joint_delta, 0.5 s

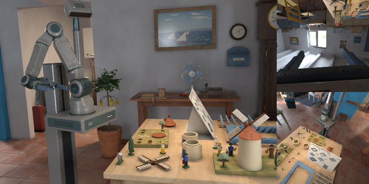R joints -4 -20 -123 144 53 82 25, 113 -249 1172, 99 -4 -13, 3 100 -9, 110. Torso joints 593. Base. Camera 1173 -1246 1347, -49 86 -15, 87 49 -4

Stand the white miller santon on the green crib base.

R499503502503503499499500 B531500523
